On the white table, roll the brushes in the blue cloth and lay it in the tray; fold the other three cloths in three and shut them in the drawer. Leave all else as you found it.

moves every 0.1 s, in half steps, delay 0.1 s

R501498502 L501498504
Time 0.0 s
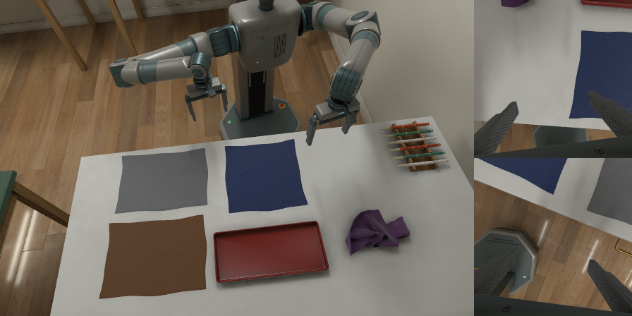C559 R459746454500600500406500467128e380700474 L570719403500600500406500467128e602667481

E509500
E532500
E565500
E599500
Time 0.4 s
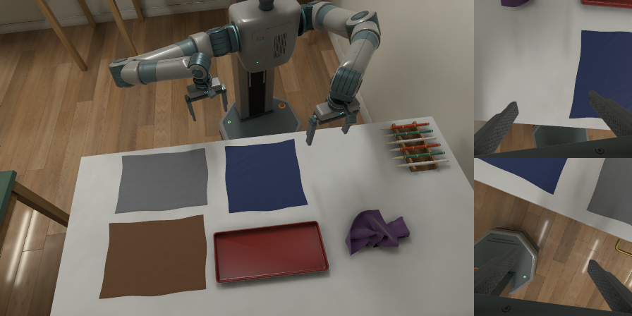C559 R459746454500600500406500467128e380700473 L570719403500600500406500467128e602667481

E625501
E638501
E636501
E619500
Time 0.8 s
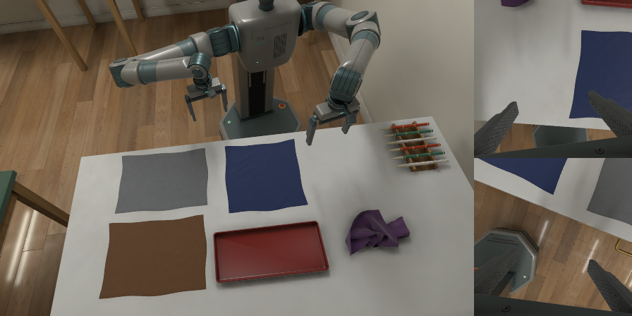C559 R459746454500600500406500467128e380700473 L570719403500600500406500467128e602667481

E590500
E554500
hold
hold
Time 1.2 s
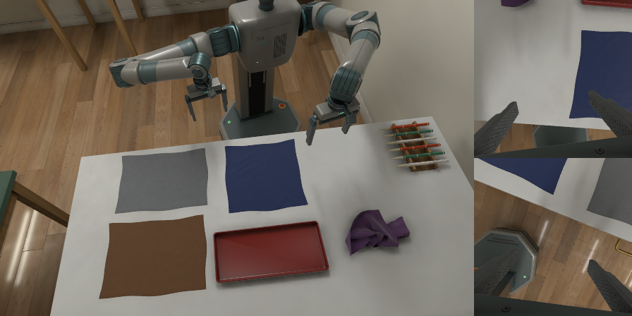C559 R459746454500600500406500467128e380700473 L570719403500600500406500467128e601667481

hold
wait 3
E497498
E479489
E449473
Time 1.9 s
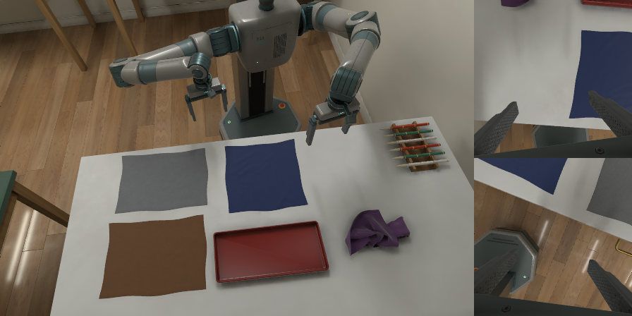C559 R459746454500600500406500467128e380700474 L570719403500600500406500467128e601667481

E420457
E404449
E411452
E437466
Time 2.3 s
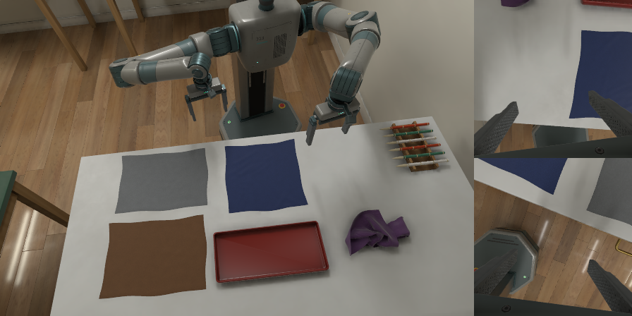C559 R459746454500600500406500467128e380700474 L570719403500600500406500467128e601667481

hold
hold
hold
hold
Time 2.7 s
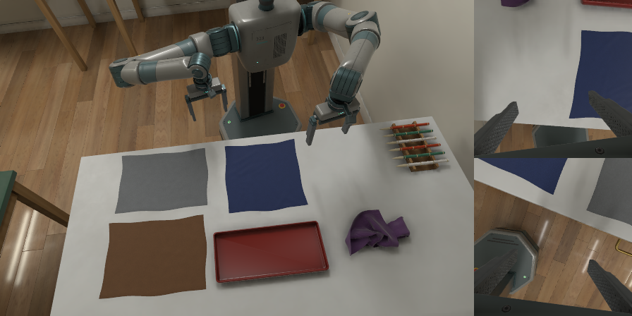C559 R459746454500600500406500467128e380700473 L570719403500600500406500467128e601667481

hold
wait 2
B505496494
B516488482
B529478469
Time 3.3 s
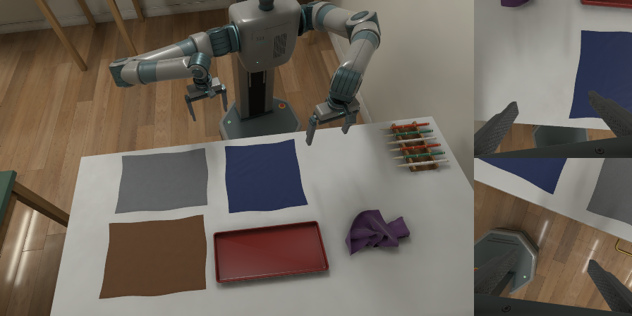C559 R458745454500600500405500468128e377700473 L568719402500600500405500468128e598667476

B538470459
B543465453
B543465452
B538469456
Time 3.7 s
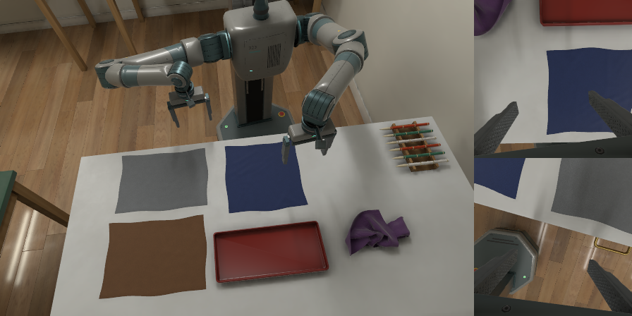C559 R436746441500600501402500480128e358700472 L539720376500600501402500480128e577667446

B529476466
B517486480
R507494508
hold
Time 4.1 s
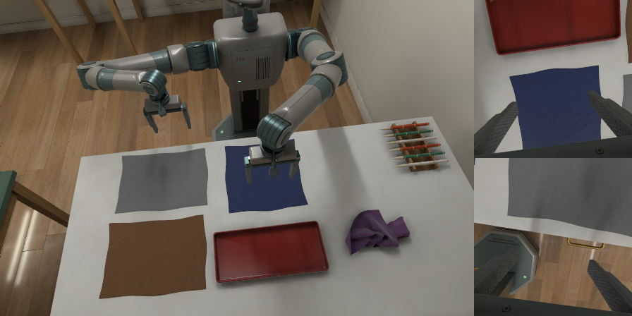C559 R420746436501600500401501488128e348700473 L517719362501600501401501488128e566667432

hold
hold
hold
hold
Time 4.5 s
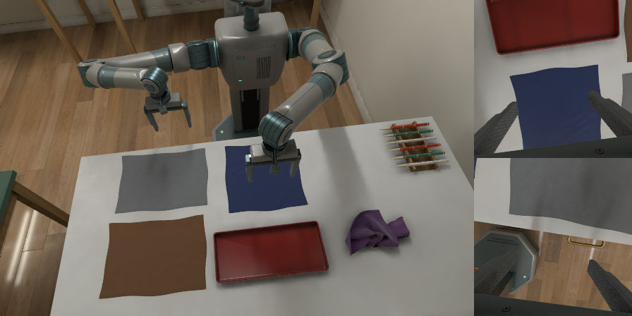C559 R422745437500600500401500488128e348700473 L519719364500600500401500488128e566667433

hold
hold
hold
hold
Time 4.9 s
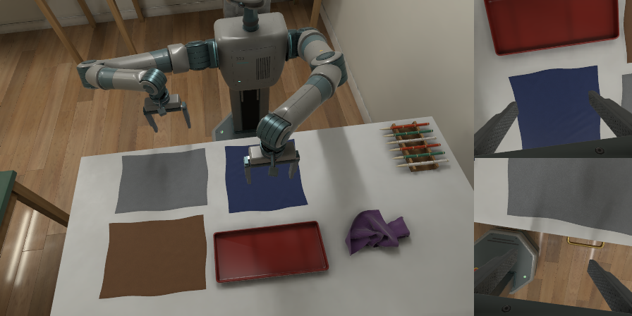C559 R421746437500600500401500488128e348700473 L518719363500600500401500488128e566667432

hold
R501496502 L501496504
R503484503e501488497 L503486503e495492498
R503470503e501472497 L503470503e495476498
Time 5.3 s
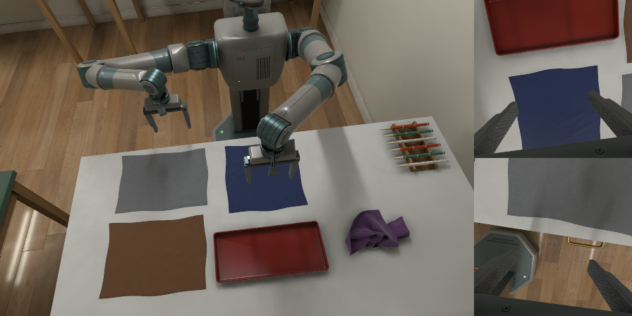C559 R421746437500600500401500488128e348700473 L518719363500600500401500488128e566667432

R503452503e501454497 L503452503e493460498
R501436504e501446497 L501436504e489450498
R501430502e501440497 L501430504e487446499
R501430502e501440497 L501430504e487444499
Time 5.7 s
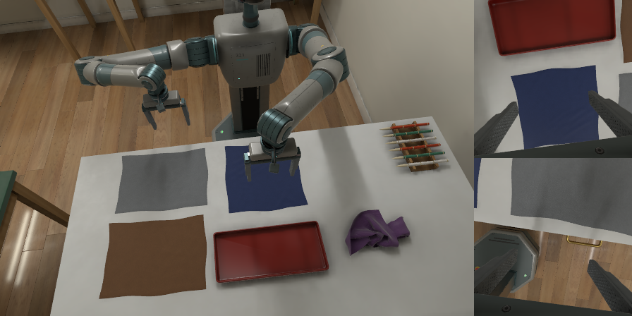C559 R421738437500600500401500488128e348692473 L518712363500600500401500488128e566659433

R501436502e501442497 L501436504e490446497
R501438502e501442497 L501438504e492448497
R503440501e501442497 L501440504e492448497
R503442501e500444500 L503444503e494448496
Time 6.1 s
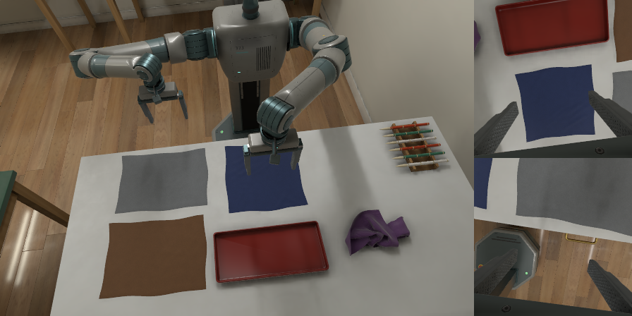C559 R421728437500600500401500488128e348682473 L518701363500600500401500488128e565650433

R503442503e499444498 L503444503e493448498
R501442504e500446500 L503444503e492450497
R501450504e500448500 L501450504e494452496
R501464504e498458501 L501464504e498460494
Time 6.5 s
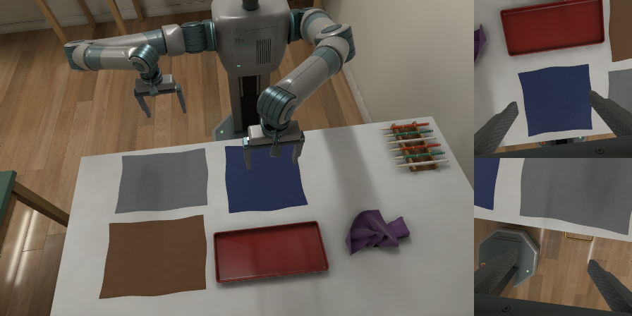C559 R421719437500600500401500488128e348673473 L518692363500600500401500488128e565641433

hold
hold
L503496503
hold
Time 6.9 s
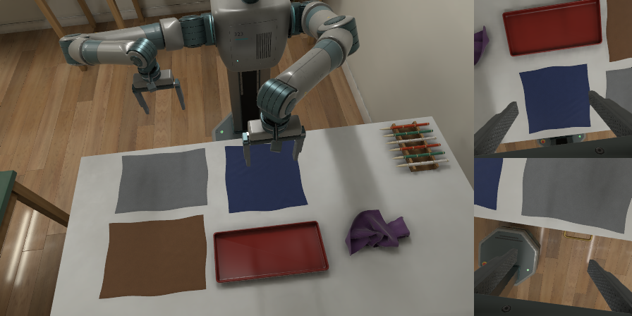C559 R421716437500600500401500488128e348670473 L518689363500600500401500488128e566637432

hold
hold
E501501
E516507
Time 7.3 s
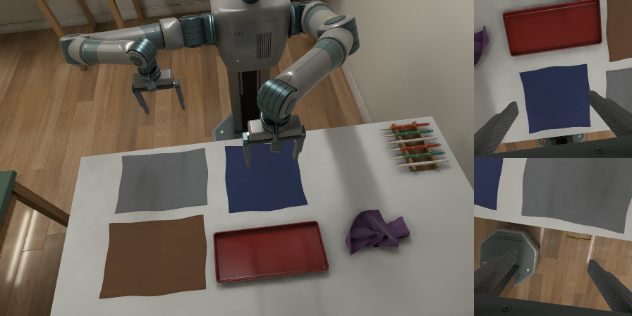C559 R421716437500600500401500488128e348670473 L518689363500600500401500488128e566637433

E544519
E579533
E608545
E623551
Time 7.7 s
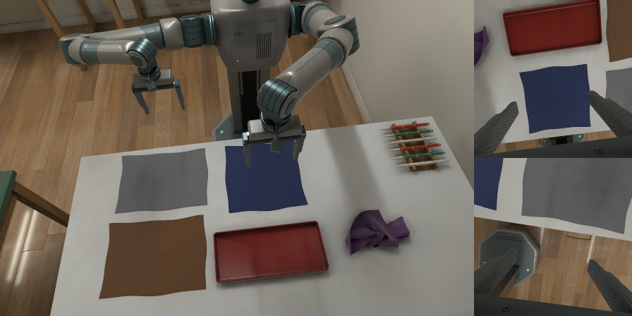C559 R421716437500600500401500488128e348670473 L518689363500600500401500488128e566637433

R502496502 E619550
E598541
E563526
hold
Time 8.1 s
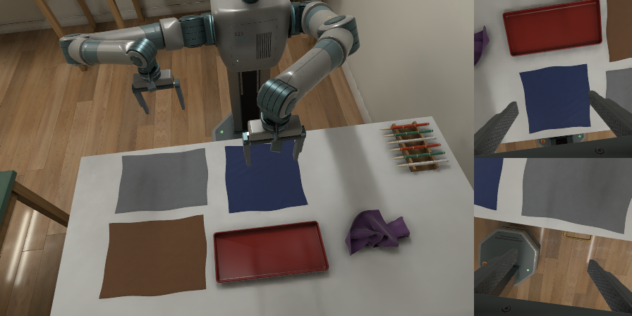C559 R421716437500600500401500488128e348670473 L518689363500600500401500488128e566637433

hold
hold
hold
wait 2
L521504513500506500496
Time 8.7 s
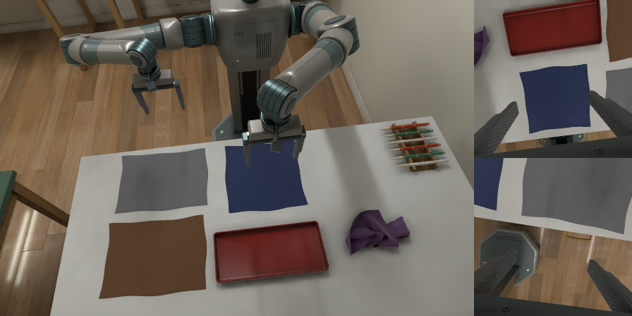C559 R421716437500600500401500488128e348670473 L518689363500600500401500488128e566637433

L538512524500512500492
L559518535500520500500
L569522543499524502495
L578524548499528502500
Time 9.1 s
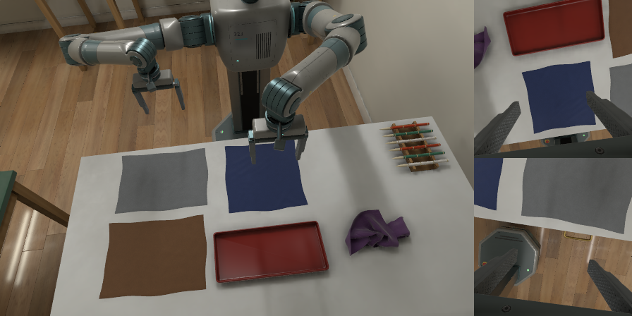C559 R421716437500600500401500488128e348670473 L524691366501600500400501495115e578636434

L583528551500530500494e608504522
L590530556500532500500e608504526
L593532557502534501493e610508531
R501498503 L600534562502536501500
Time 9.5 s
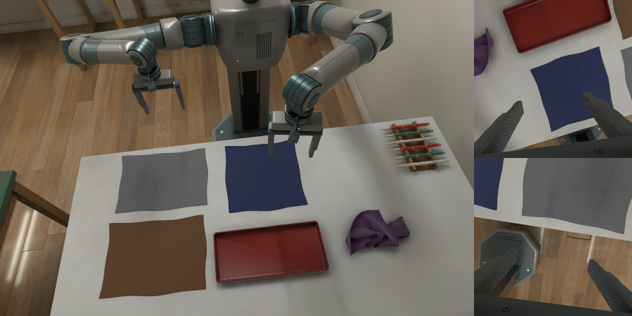C559 R421716437500600500401500488128e348670473 L537696374500600499401500512102e597636438

L604536563502538501494
L608536565502540501500
L609538566502540501493e612530549
L613538567500540500500e609530555
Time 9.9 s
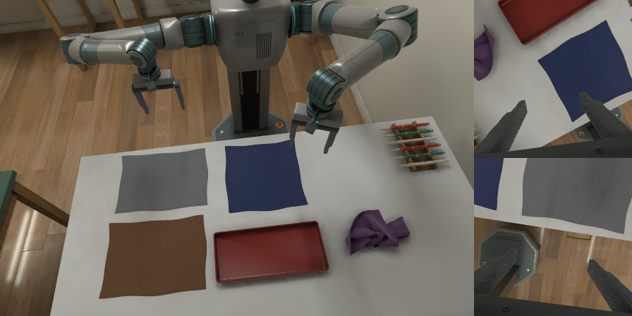C559 R421716437500600500401500488128e348670473 L553702383500600500405500532089e616640445

L614538570500540500493e607534560
L614540570501540498500e606538564
L615540568503540499494e599542566
L616542566503540499500e595544570
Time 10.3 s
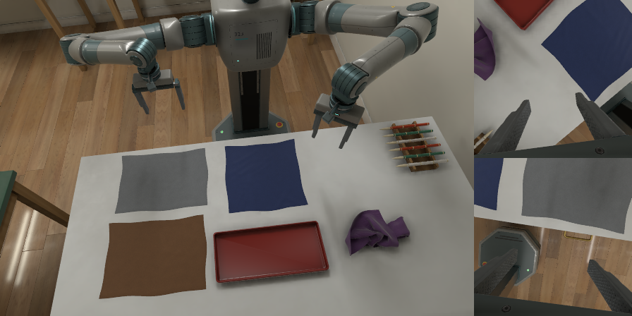C559 R421716437500600500401500488128e348670473 L571708394500600499415500553076e634645456

L614540565502540501494e592546576
L612540564500538500500e587550578
L610538564500536500494e580548580
L606538562501534498500e571544580
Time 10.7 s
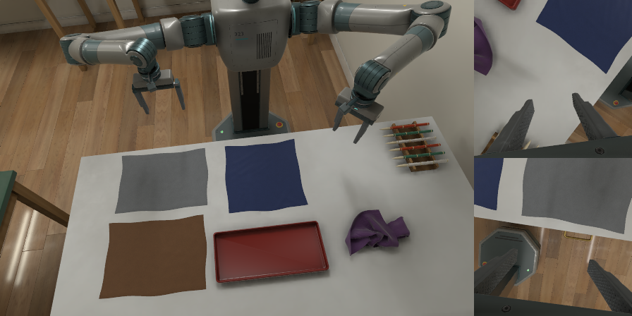C559 R421716437500600500401500488128e348670473 L589715404499600499428500570064e648653469

L605538560501532498496
L599538555501530498500
L596536551500528500496
L592534550500526500500
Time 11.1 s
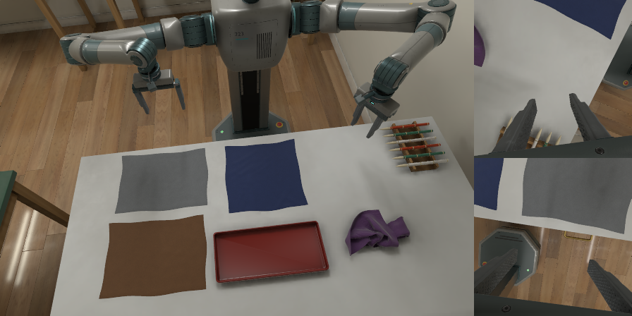C559 R421716437500600500401500488128e348670473 L606721413500600500442500581056e659660482

L591532547500524500496
L591534547501522498500
L591536547501522498496e532534571
L594536546501522498500
